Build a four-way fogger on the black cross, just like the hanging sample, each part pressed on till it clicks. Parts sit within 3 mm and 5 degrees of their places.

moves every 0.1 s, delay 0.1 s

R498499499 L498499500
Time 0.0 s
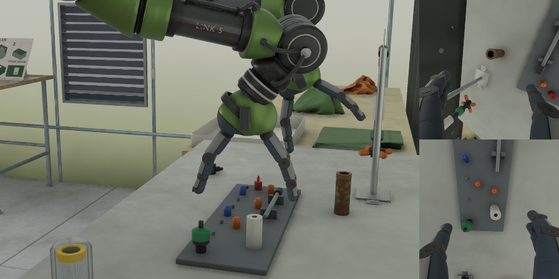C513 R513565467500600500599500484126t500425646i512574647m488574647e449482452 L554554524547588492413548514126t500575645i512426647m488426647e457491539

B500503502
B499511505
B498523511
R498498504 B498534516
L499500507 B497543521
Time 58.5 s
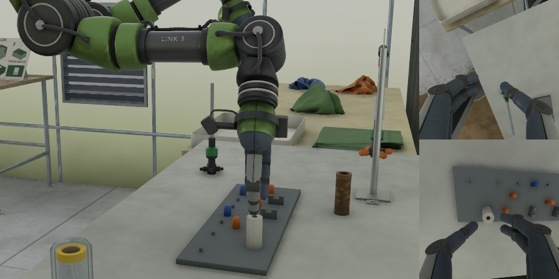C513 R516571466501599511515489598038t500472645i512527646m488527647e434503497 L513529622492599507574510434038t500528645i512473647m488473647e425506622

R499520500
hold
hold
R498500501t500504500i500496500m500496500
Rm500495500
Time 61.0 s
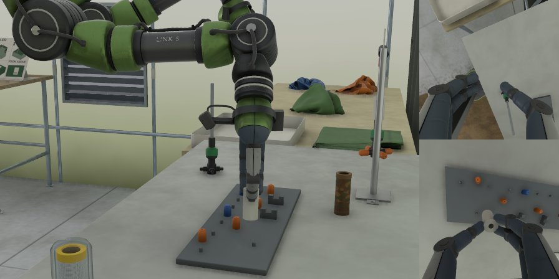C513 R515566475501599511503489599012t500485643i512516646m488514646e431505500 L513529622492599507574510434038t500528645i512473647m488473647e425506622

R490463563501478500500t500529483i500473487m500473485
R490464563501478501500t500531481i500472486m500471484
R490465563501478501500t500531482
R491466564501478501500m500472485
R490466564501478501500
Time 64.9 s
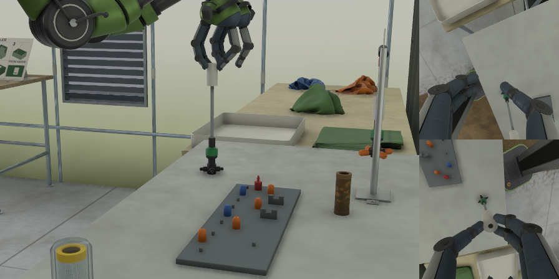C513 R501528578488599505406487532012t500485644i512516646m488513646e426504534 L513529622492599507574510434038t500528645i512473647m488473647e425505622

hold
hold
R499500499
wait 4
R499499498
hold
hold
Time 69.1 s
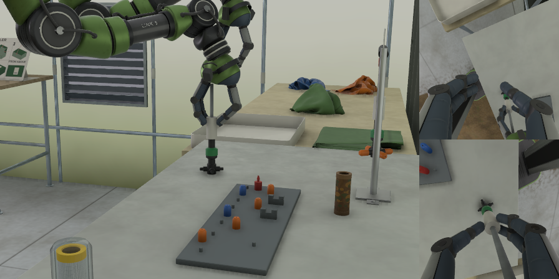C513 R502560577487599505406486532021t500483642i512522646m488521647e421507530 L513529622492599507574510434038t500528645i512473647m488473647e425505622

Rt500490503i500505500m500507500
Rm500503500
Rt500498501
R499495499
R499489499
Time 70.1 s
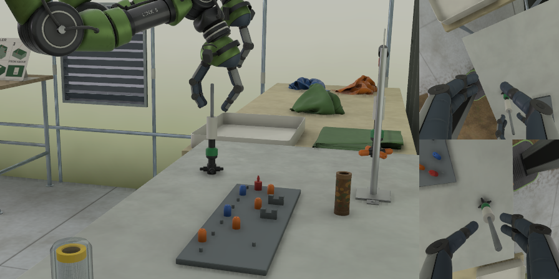C513 R502545577488599505406487532037t500472645i512527646m488527647e423506531 L513529622492599507574510434038t500528645i512473647m488473647e425505622

R498457499
R499471499
R499484499
hold
hold
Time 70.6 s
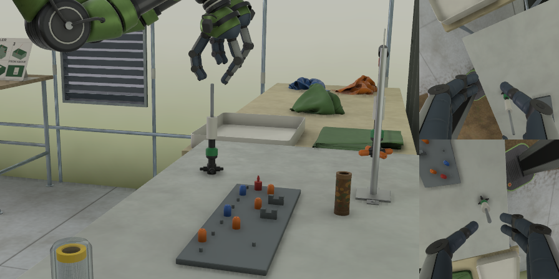C513 R501533577487599505406486532037t500472645i512527646m488527647e425505533 L513529623492599507574510434038t500528645i512473647m488473647e425505622

hold
hold
R499493498500501500500
R502487495500503500500
R511491481500507499500
R521501466500510499500t500504500i500497500m500496500
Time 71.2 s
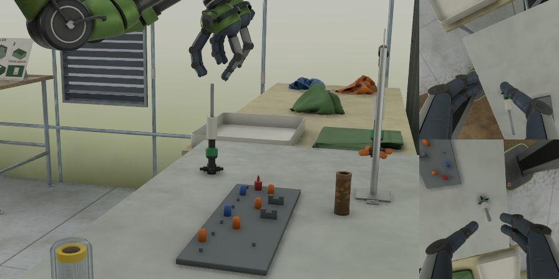C513 R503531576488599506407487534037t500472645i512527646m488527647e426504533 L513529623492599507574510434038t500528645i512473647m488473647e425505622

R527517455500513499500i500496500m500495500
R529529451499514500500t500505500m500495500 L499499497
R529537451499514499500t500504500i500496500m500495500 L496500487
R529541453499514499500t500503500i500496500m500496500 L492502474
R528543454499514499500t500501500i500500501m500499500 L487503456
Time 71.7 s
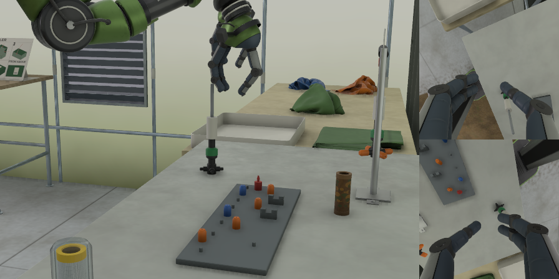C513 R514542558489599507415487551026t500478645i512522646m488521647e429504527 L512529620492599507574510434038t500528645i512473647m488473647e424506621

R528543454499514499500t500504499i500498500m500497499 L484504443
R527543454499514499500t500501500i500498500m500499500 L481506434
R527544455499514498500t500502500m500498500 L481506430
R526546457499514498500t500504499i500496499m500496499 L480507429
R525546460499513498500t500499500i500499500m500500501 L482506431
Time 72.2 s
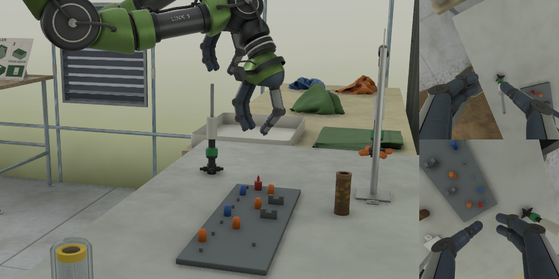C513 R525558541491599508425488565022t500480645i512520646m488519646e433503523 L506531597492599507574511434038t500528645i512473647m488473647e419508615

R519541469499511499500m500501500 L484505443
R512533479499509499500t500497501i500501501 L487503457
R505520489 L491502475
hold
hold
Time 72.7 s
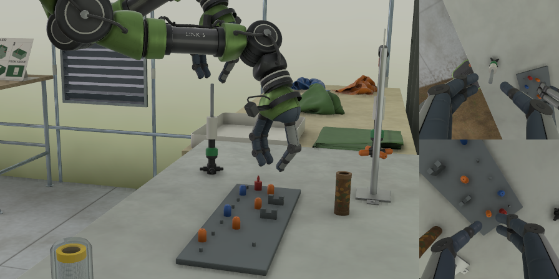C513 R531572531493599508435490575023t500479645i512519647m488519646e440499520 L501533578492599507574511434038t500528645i512473647m488473647e415509608

R499500500
L499499500
hold
hold
hold
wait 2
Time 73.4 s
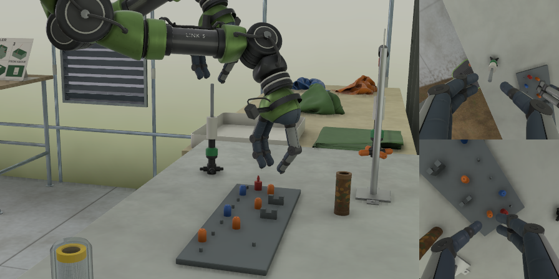C513 R531572531493599508435490575023t500479645i512519647m488519646e440499520 L501533578492599507574510434038t500528645i512473647m488473647e415509608

R499499501
hold
R499499501
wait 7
L499507499500501500500
L498517499500502500500
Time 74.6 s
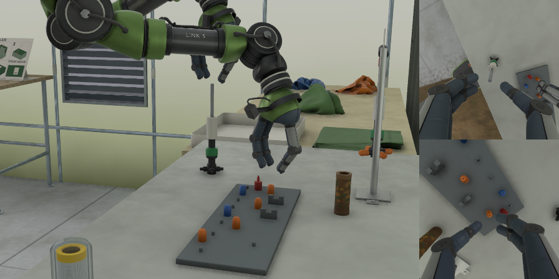C513 R531572531493599508435490575023t500479645i512519647m488519646e441499520 L501533578492599507574510434038t500528645i512473647m488473647e415509608

L498532499
L498545499500502500500
L498553499
L498554500
L498542500
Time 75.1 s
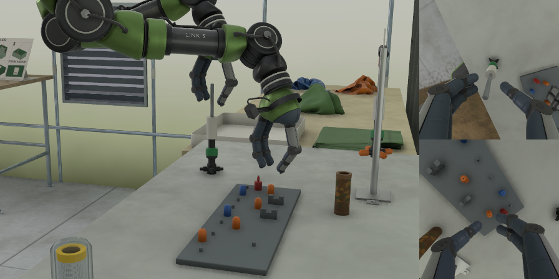C513 R531572531493599508435490575023t500479645i512519647m488519646e441499520 L501550577492599507573511432038t500528645i512473647m488473647e411511609

L498529500
L499515500
hold
hold
Lt500496500i500505500m500505500
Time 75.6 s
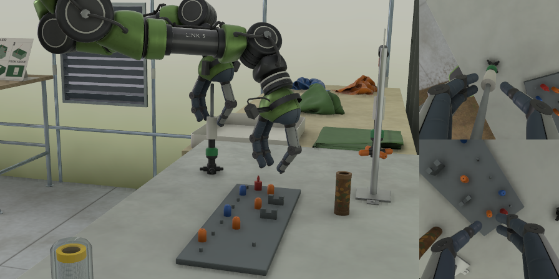C513 R531572531493599508435490575023t500479645i512519647m488519646e441499520 L501558577492599507573511432038t500528645i512473647m488473647e410511610

hold
Lt500496500i500506500m500506500
Lt500496500i500506500m500506500
Lt500496500i500506500m500506500
Lt500496500i500506500m500506500
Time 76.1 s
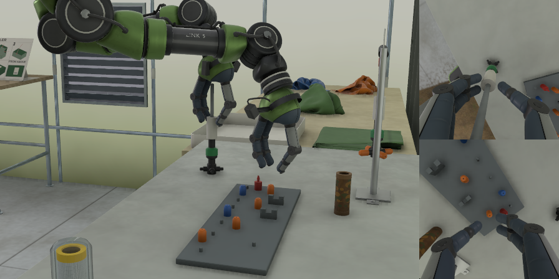C513 R531572531493599508435490575023t500479645i512519647m488519646e441499520 L501558577492599507573511432024t500522645i512481647m488481647e410511610

Lt500496501i500506500m500506500
Lt500496501i500506500m500506500
Lt500501500i500501500m500506500
Lt500501499m500506499
Lt500496499i500503499m500501499
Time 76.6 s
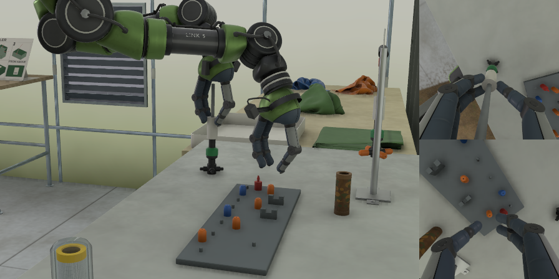C513 R531572531493599508435490575023t500479645i512519647m488519646e441499520 L501558577492599507573511432018t500521646i512484648m488487647e410511610

Lt500481493i500514495m500510495
Lt500471487i500522491m500517492
Lt500471485i500524489m500520490
Lt500473486i500525488m500520490
L498495500i500526487
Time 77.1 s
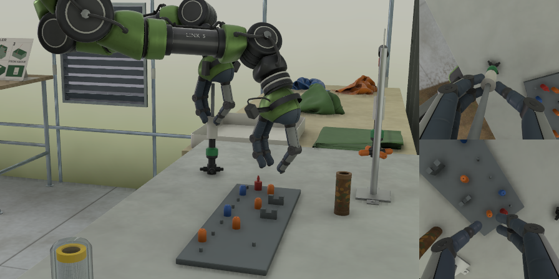C513 R531572531493599508435490575023t500479645i512519647m488519646e441499520 L501558577492599507573511432011t500516644i512484647m488490646e410511610

L499492500i500527487m500518491
L499492500
hold
L499497500
Lt500472485i500530485m500520490
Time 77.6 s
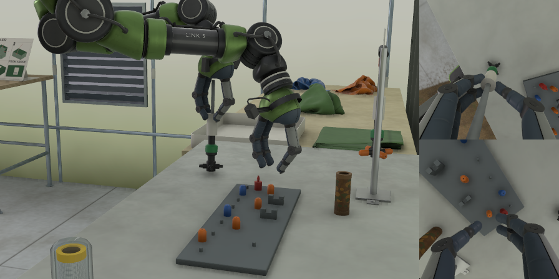C513 R531572531493599508435490575023t500479645i512519647m488519646e441499520 L501556577492599507573511432011t500516644i512484647m488491645e410511610

Lt500469482i500532483m500523488
Lt500467480i500534481m500524487
hold
hold
Lt500468481i500535480
hold
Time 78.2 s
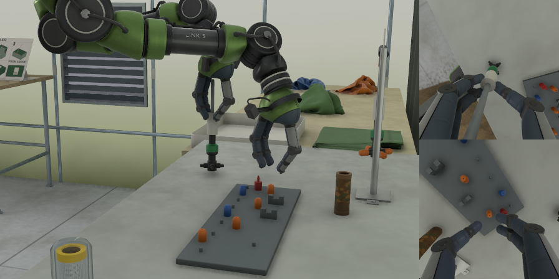C513 R531572531493599508435490575023t500479645i512519647m488519646e441499520 L501556577492599507573511432010t500515644i512484647m488492645e410511610

hold
R499512500 L498495501500500499500
R499525501 L496490503500501497500
R499533501 L490488512498502491500
R499531501t500504500i500495500m500496500 L483489523497504485500
R498521501t500505500 L475496532496505480500
Rt500505500i500494500m500496500 L471502537496506478500
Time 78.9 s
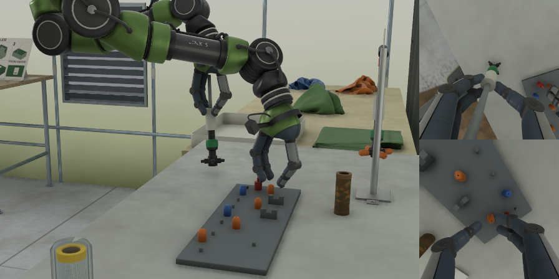C513 R532583531493599508435490575020t500481645i512518647m488518646e444496521 L498553581503600505571502430010t500515644i512484647m488492645e399514614

Rt500505500i500494500m500495500 L469506539496506477500i500535479m500522488
R498500500t500505500i500494500 L470508540496506477500
Rt500505500m500496500 L471509540496506477500
Rt500501500i500499500m500499500 L471510538496506477500
Rt500504498i500496498m500497499 L469512534496505476500
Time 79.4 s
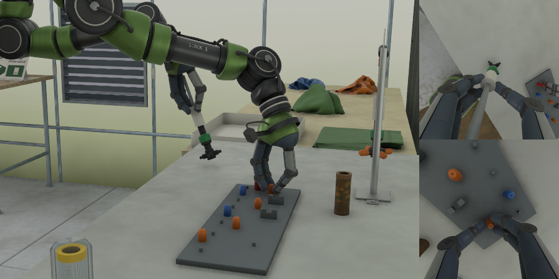C513 R531584532493599508435490575007t500488646i512510647m488513646e445496521 L487556597534594497561476425010t500515644i512484647m488492645e369515618

Rt500504498m500497499 L468513525496505476500
Rt500503499i500497499m500498499 L471514505496505476500
Rt500503499i500497499m500497499 L477513483496505476500
R499495500 L484512467496505476500
R499489500501499500500 L488512459496505476500
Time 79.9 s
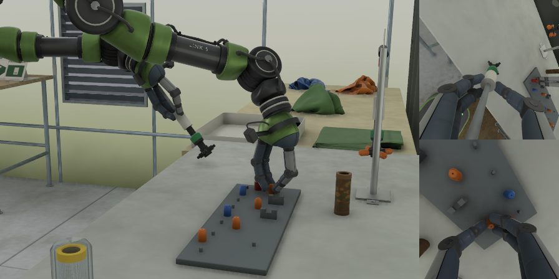C513 R531584532493599508435490575005t500489645i512509646m488512646e445496521 L478560602559580488545455423010t500515644i512484647m488492645e352511615

R497479502502494501500 L490512456496506477500t500468482i500536478m500521489
R494471504502487502500t500504499 L490512455496506477500
R488468510503481503500i500497499 L491512455496506477500
R481471516503477503500 L491513457496505477500
R475479521504476503500 L493520462496505476500
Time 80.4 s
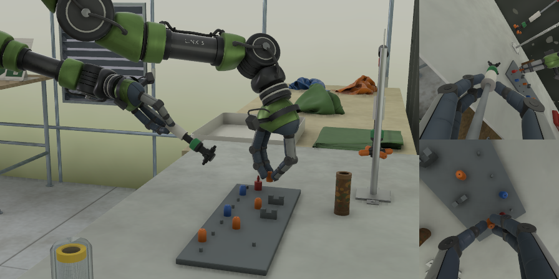C513 R529575534490599509425487565004t500489645i512509646m488511646e438501520 L474565582581554477519438424010t500515644i512484647m488492645e350510626

R471486525504475503500t500504498i500496499m500496499 L494527468495505477500
R469492527504475503500t500505498 L497533479496504478500
R468495528504475503500i500495499 L498534488496504481500
R468497528504475504500i500495498m500495498 L499527496498502487500
R468497528505475504500 L498518499
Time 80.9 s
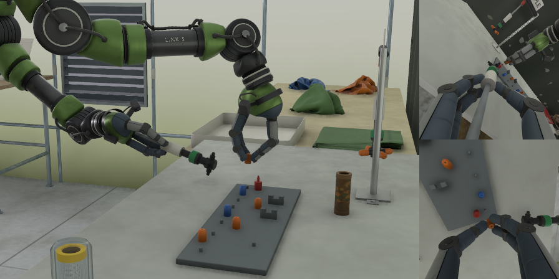C513 R519571543484598509409481538004t500489645i512509647m488511646e430505520 L472575572591529469496432427010t500515644i512484647m488492645e363513626

R468497528505475504500
R468498527505476503500
R473498523504480503500
R479498517503485502500
R488498510 Lt500469483i500537477
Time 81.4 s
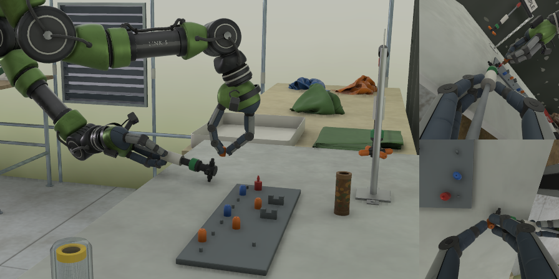C513 R506570555476597508403475503003t500489645i512508646m488511646e421509520 L472580571592523468492432427010t500515644i512484647m488492645e369515623

hold
hold
R498499500500499500500
hold
hold
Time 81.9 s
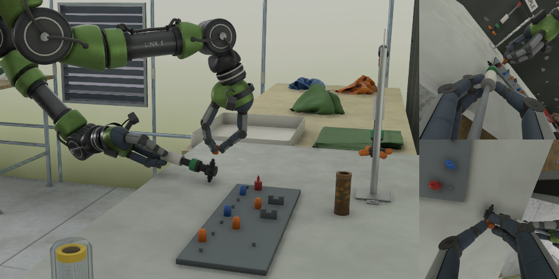C513 R504570557474596508403474497003t500489645i512508646m488511646e421509520 L472580571592523468492432427010t500516644i512485647m488492645e369515623

hold
hold
R500500500 Lm500520490
hold
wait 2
R497505502501500500500
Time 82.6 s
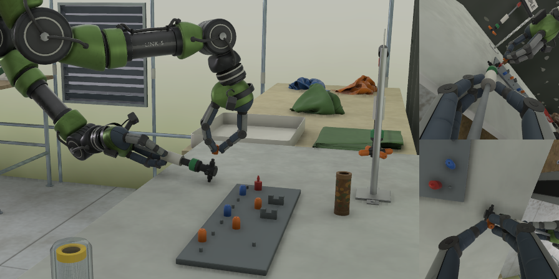C513 R504570557474596507403475497003t500489645i512508646m488511646e421509520 L472580571592523468492432427010t500516644i512485647m488492645e368515623

R496510503
R495513504 Li500537476
R496512502
R498508501
Rt500504499i500498500
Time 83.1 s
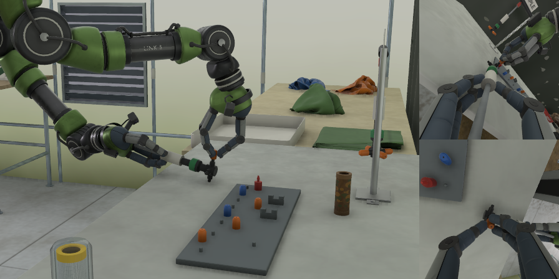C513 R503573558474596508403474496003t500489645i512508646m488511646e420509520 L472580571592523468492432427010t500516644i512485647m488493645e368515623

Rt500503499i500499500m500496499
R498502500t500504499i500498500
Rt500505498i500497499
Rm500495498
R498503500500505501500t500508496i500494497m500492497
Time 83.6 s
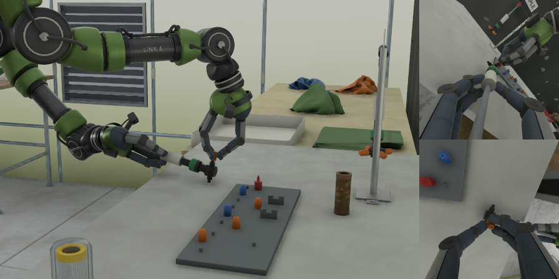C513 R503574558474596508403475496002t500490645i512508646m488511646e420509520 L472580571592523468492432427010t500516644i512485647m488493645e369515623

R498506500499512501500t500511495i500492497m500490496
R497508499496525502500t500511495i500492497m500489496
R496510499493540504500
R495511499491552505500
R495512499490558506500 Lt500469483i500538475m500519491
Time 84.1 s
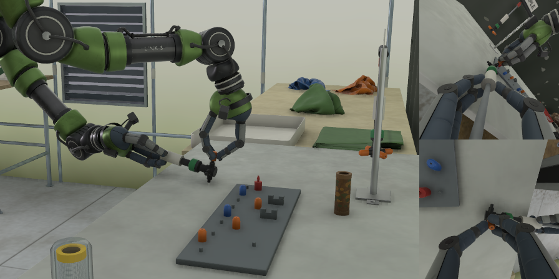C513 R503575558475596512407472526000t500491644i512507645m488510645e423508522 L472580571592523468492432427010t500516644i512485647m488493645e369515623

R495512498490557505500t500510496i500492497m500491497
R495512498491551504500
R494512499493538503500
R495510500496523502500
Rt500507497i500496498m500492497
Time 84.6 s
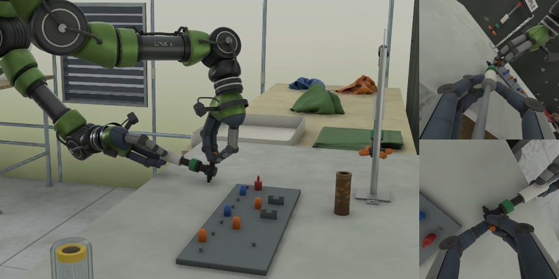C513 R502577558479596518447474580000t500492643i512504644m488511646e428505526 L472580571592523468492432428010t500516644i512485646m488493645e369515623

Rt500499500i500504501m500499499
R497506500499501501500t500490502i500512502m500506500 L500500499500500499500
R497506500t500487503i500515503m500508501
Rt500487502i500517503m500508501
Rt500493501i500512502m500506501
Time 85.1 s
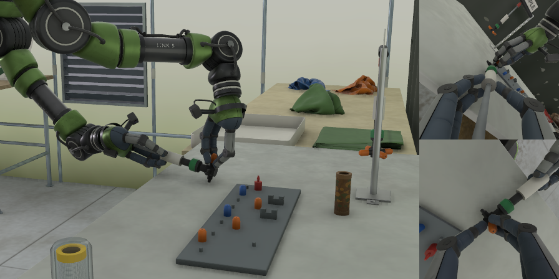C513 R502579558479596518452474584010t500486644i512511645m488515646e428505526 L472580571592523468492431428010t500516644i512485646m488493645e369515623

Rt500498500i500504500m500502500 L498499500
hold
R499495499i500498500
R501487498
R502480498i500499500
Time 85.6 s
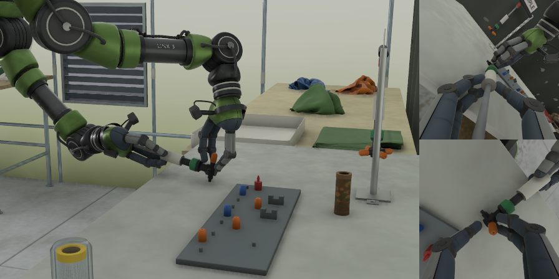C513 R502579558479596518452474584024t500479645i512520647m488520646e428505526 L472580571592523468492432428010t500516644i512485646m488493645e369515623

R503475497
R502478498
R501485498
hold
hold
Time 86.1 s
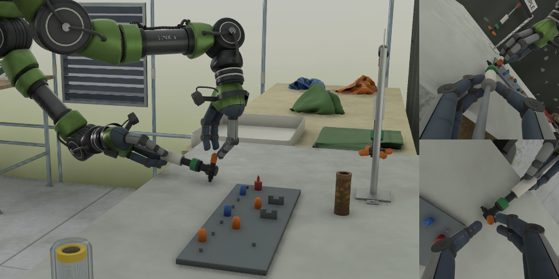C513 R503571557479596518452474584023t500479645i512519647m488520646e428505526 L472580571592523468492432428010t500516644i512485646m488493645e369515623

hold
hold
R501494496500499499500
R503490490500497498500 Li500538474m500518491
R510489474499494497500
R517494457498491496500
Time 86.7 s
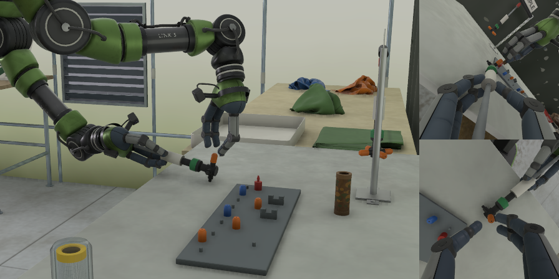C513 R504568555480596517450475583023t500479645i512519647m488520646e427506525 L472580572592523468492432428010t500516644i512485646m488493645e369515623

R523499444498489494500 L499498499504501498500
R525504438498487493500 L499496499508502496500
R525507436498487493500 L499495499514503494500
R525508436497487493500 L499494500518504492500
R525508437497487493500 L499495500521505490500
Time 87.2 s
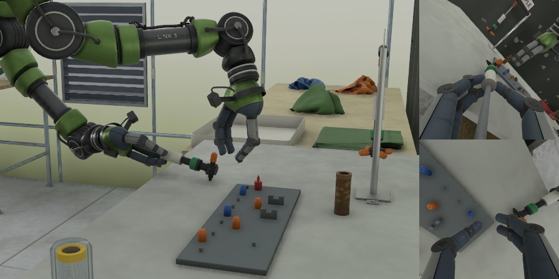C513 R513569533485598512436481574023t500479645i512519647m488520646e427507517 L472579571592522468487439422010t500516644i512485646m488493645e367514623

R525508439497487493500 L499497501522506489500
R520507449498489494500 L499500500523506489500
R515505461498492495500 L499501500523505490500
R509503476499495497500 L499502500523505490500
L499502501522505490500
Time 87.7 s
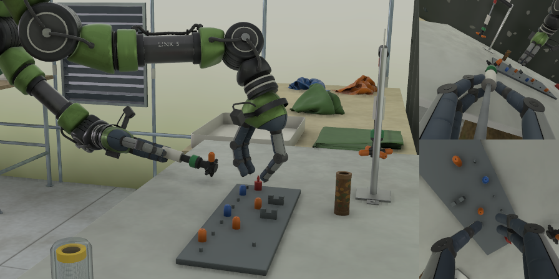C513 R522572512491599507424488564023t500479645i512519647m488520646e428507511 L472578571593518468474469409010t500516644i512485646m488493645e364514623

L499502501522505489500
L499502501522505489500
L499501501523505489500
L499500501523505489500
L499498500523505489500
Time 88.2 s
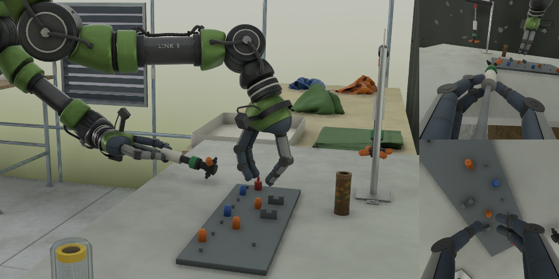C513 R523573510491599507423489563023t500479645i512519647m488520646e428507511 L472579572593515466465503406010t500516644i512485646m488493645e363514622

L499498500522505490500
L499497500522505490500
L500498501522505489500
L500498501523505489500
L500500501523505489500
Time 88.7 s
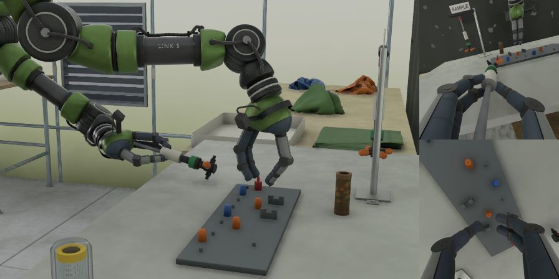C513 R523573510492599507423489563023t500479645i512519647m488520646e428507511 L472579572592511464462537415010t500516644i512485646m488493645e360513623

L499502501523505489500
L499505501521505489500
L499505500518504491500
L499505500514503493500
Lt500469484m500517492
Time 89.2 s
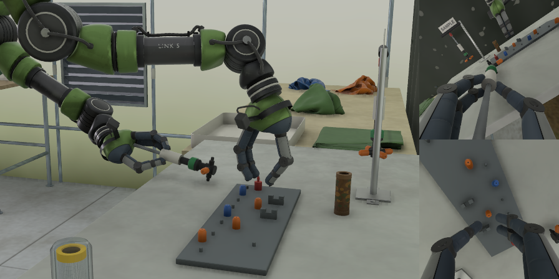C513 R523573510492599507423489563023t500479645i512519647m488520646e428507511 L472580572591509460464565432010t500516644i512485646m488493645e360513624

L499501500504501498500
hold
hold
hold
hold
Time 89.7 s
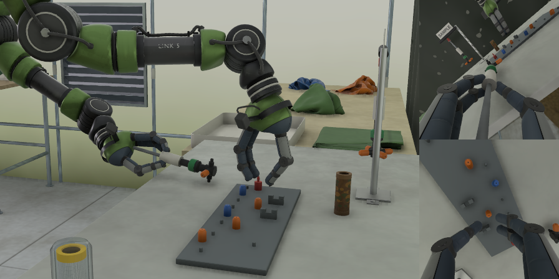C513 R523573510492599507423489563023t500479645i512519647m488520646e428507511 L472581572591509460465569437010t500517645i512486646m488494645e360513624

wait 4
R499512500
R499525500500500499500
R499534500
R499532500
R499522500
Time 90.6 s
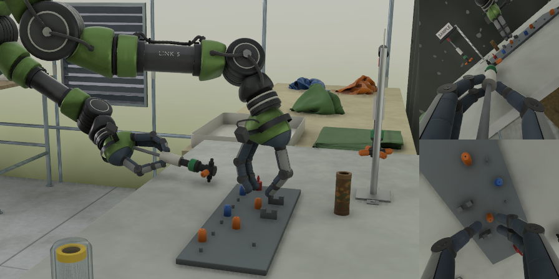C513 R523581510492599507423489563023t500479645i512519647m488520646e430506511 L472581572591509460465569437010t500517645i512486646m488494645e360513624

hold
hold
Rt500504500i500496500m500496500
Ri500495500
Rt500504500m500496500
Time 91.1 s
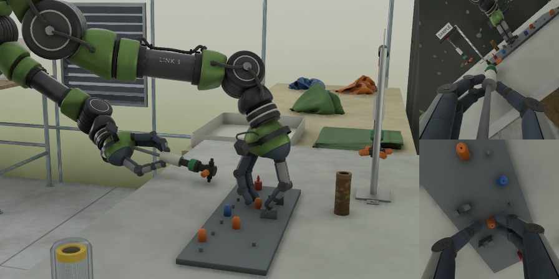C513 R523584510492599507423490563018t500482645i512517647m488518646e430506511 L472581572591509460465569437010t500517645i512486646m488494645e360513624

Rt500504500i500495500m500496500
Rt500504500i500495500m500496500
Rt500504500i500495500m500496500
Rt500504500m500496500
Rt500501500m500499500
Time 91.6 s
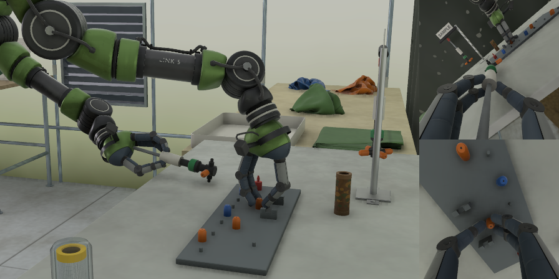C513 R523584510492599507423490563007t500487645i512511647m488512646e430506511 L472581572591509460465569437010t500517645i512486646m488494645e360513624

Rt500505498i500496498m500497499
Rt500503499i500497499m500498499
hold
R499495500
R498490502500499500500t500503499i500497499m500497499
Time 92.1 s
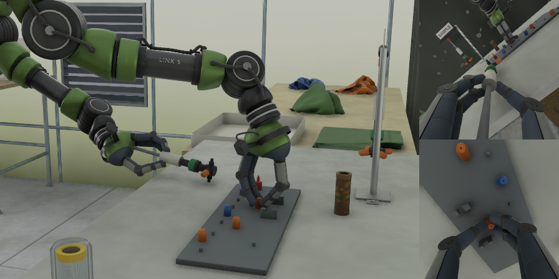C513 R523584510492599507423490563005t500488645i512510646m488511646e430506511 L472581572591509460465569437010t500517645i512486646m488494645e360513624

R494481512501493501500t500504499
R489474525502487502500
R483472539503482503500i500496499
R479474549504479504500 Lt500468483m500515493
R476479555504477504500t500504498i500495498m500497499
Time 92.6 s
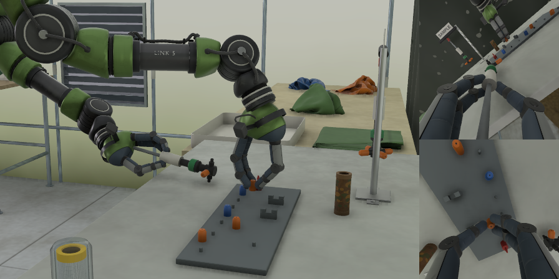C513 R519575520488599508414486549004t500489645i512510647m488511646e425508513 L472581572591509460465569437010t500517645i512486646m488493645e360513624

R475481557505476505500t500505498m500496499
R475483557505476505500
R475484557505476505500t500505498
R475487558505476504500
R475491557505477504500
